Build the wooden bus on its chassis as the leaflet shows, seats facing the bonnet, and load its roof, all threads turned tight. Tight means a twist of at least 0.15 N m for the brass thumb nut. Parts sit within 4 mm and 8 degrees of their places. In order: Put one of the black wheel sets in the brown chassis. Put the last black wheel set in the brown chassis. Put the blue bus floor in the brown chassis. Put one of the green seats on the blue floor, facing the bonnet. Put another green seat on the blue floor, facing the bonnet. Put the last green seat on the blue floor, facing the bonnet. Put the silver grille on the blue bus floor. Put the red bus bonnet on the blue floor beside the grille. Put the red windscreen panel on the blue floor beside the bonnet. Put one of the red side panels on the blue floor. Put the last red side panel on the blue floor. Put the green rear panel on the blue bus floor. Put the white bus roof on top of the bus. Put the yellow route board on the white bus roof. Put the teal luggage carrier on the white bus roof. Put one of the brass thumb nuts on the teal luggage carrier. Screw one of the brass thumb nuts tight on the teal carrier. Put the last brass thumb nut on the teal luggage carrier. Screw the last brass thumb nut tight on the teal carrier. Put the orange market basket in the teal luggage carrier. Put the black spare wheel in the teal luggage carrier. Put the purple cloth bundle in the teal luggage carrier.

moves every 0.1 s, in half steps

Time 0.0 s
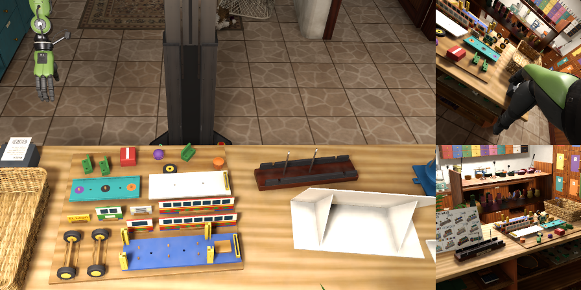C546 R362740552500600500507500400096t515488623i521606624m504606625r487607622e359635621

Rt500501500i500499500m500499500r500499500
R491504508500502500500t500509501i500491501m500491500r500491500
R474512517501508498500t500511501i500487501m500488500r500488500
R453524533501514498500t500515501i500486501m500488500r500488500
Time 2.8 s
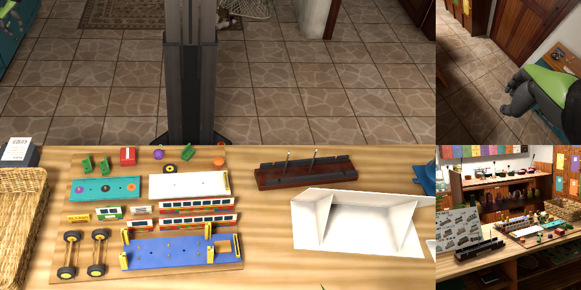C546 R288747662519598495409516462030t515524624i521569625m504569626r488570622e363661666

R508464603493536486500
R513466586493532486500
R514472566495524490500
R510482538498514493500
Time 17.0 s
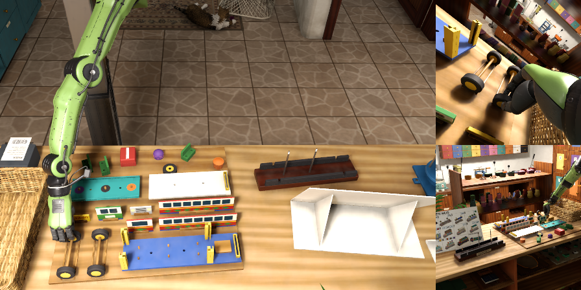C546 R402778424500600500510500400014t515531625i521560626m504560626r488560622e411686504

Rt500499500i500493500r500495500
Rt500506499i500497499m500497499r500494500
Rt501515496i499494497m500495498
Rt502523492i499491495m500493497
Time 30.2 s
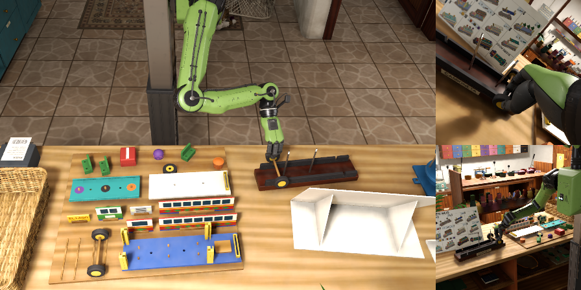C546 R566771509503600492520492402011t515533625i521558626m504558625r488552622e488718517

R500508500t501520493m501492496e498510499
R500508500e500508500
R500510500e500508500
R500510500e500510500
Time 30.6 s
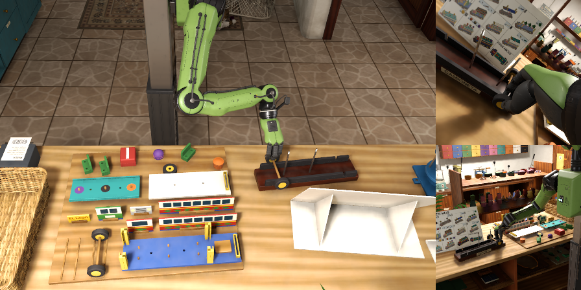C546 R566773509503600492520491402011t515533625i521558626m504559625r488552622e488721516

R500510500e500508500
R500508500e500508500
R499508502e499506502
R499508502e499506502
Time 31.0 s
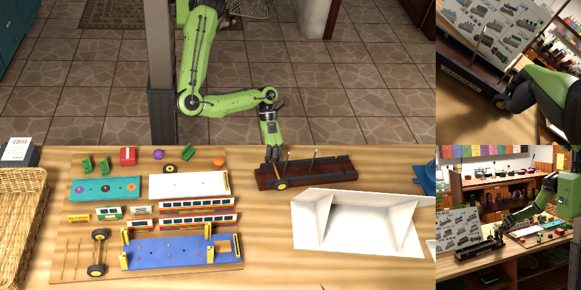C546 R566775509503600492520491402011t515533625i521558626m504559625r488552622e488723516

R502508501e499506502
R502506501
R500504500
R500504500
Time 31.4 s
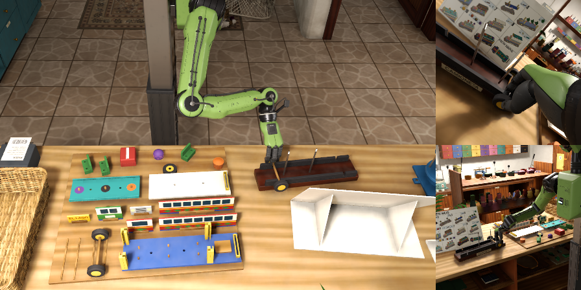C546 R566776509503600492520492402011t515533625i521558626m504559625r488552622e488724517

Re498504499
hold
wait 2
R500500500
hold
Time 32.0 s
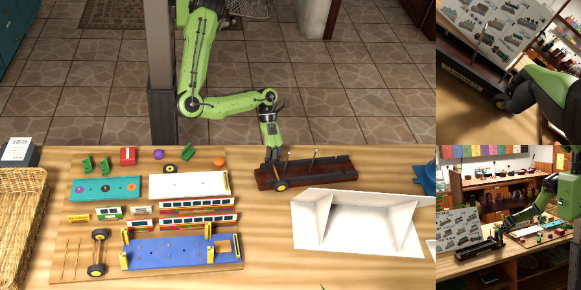C546 R566777509503600492520491402011t515533625i521558626m504559625r488552622e488725517

hold
Rt501513496i499491497m500495498
Rt500503499i500498499m500499499
Rt500499500i500501500m500501500r500501500
Rt500498500i500502500m500503500r500503500
Rt500497500i500504500m500504500r500504500
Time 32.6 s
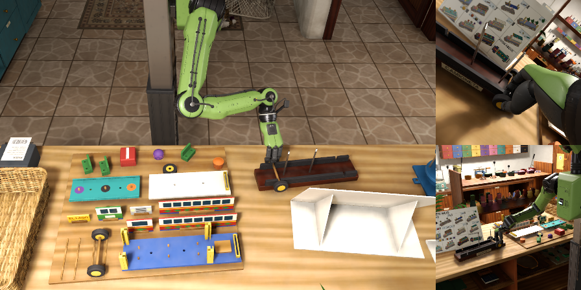C546 R566777509503600492520491402014t515531625i521560626m504560626r488553622e488725517

Rt500496500i500507500m500506500r500508500
Rt500495500i500509500m500508500r500510499
Rt500497500i500509500m500507500
R498502499500500500500t500499500i500509500m500506500r500507500
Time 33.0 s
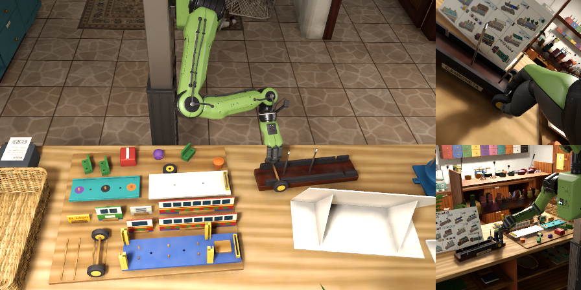C546 R566776509503600492520491402026t515526625i521567625m504568625r488563621e488725516

Rt500501500m500501500
Rm500499501
hold
Ri500497501m500498501
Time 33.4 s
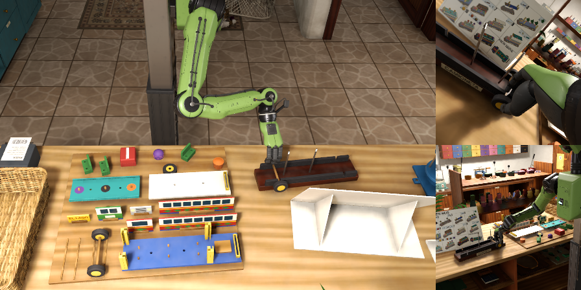C546 R566776509503600491520491402028t515527625i521571625m504568625r488567621e488724516

Ri500496500m500498500
Ri500496500
R502500501
R502492501m500498500e499490502
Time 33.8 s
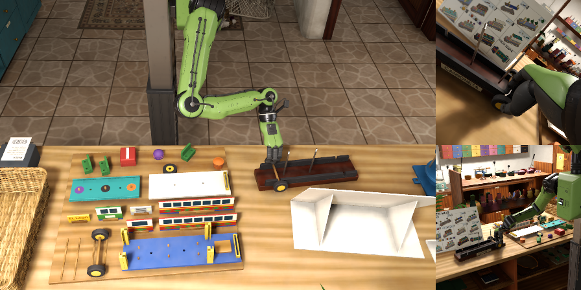C546 R566776509503600491520491402025t515527625i521567625m504567625r488567621e488724516

R502476501e499472502
R500458500m499500500e498458499
R499446502m500501500e500452497
R499442502e501450496
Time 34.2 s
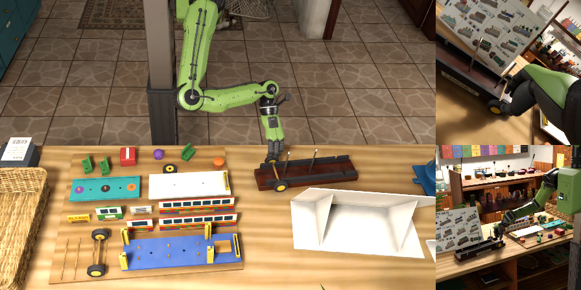C546 R566767509503600491520491402025t515527625i521567625m504567625r488567621e488717516

R500448500e500452497
R501452498e500452497
R501454498e498454499
R500456500e498454499
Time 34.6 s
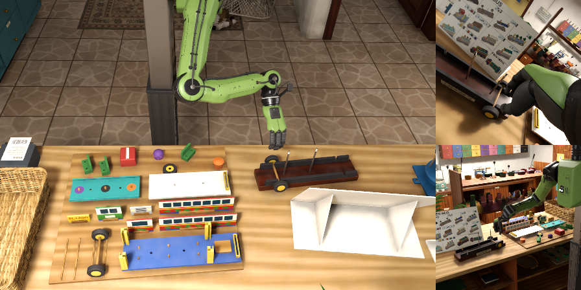C546 R566757509503600491520491402025t515527625i521567625m504567625r488567621e488707516

R500468500e497460503
R498486499
hold
hold
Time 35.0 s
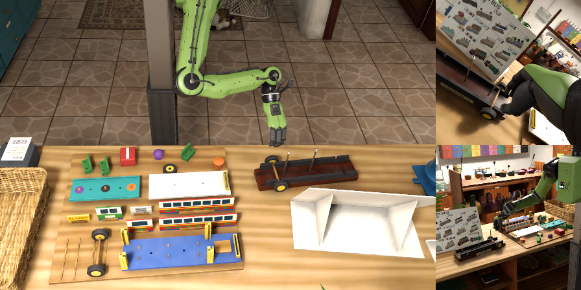C546 R566754509503600492520491402025t515527625i521567625m504567625r488567621e488701516

R502498501
hold
R499496502t500498500i500502500m500502500r500503500
R494486498497500500500
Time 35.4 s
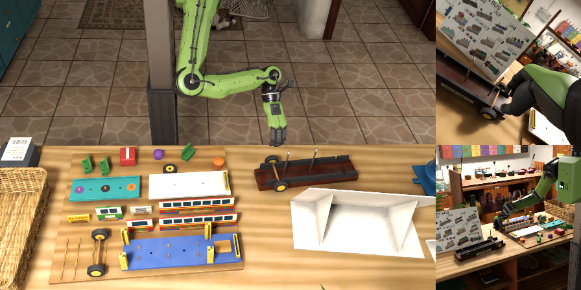C546 R566753509503600491520491402027t515526625i521568625m504568625r488568622e488702516

R488474489493502499500i500502500
R470482471489504501500
R451500449486506501500
R447526433489506498500
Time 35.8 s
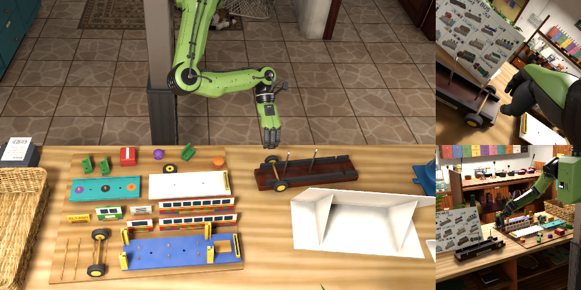C546 R558751501503598482517482403029t515525625i521569625m504569625r488570622e485693510

R451544422491506498500
R452546415493506499500
R449536410491508498500
R447520408489510498500
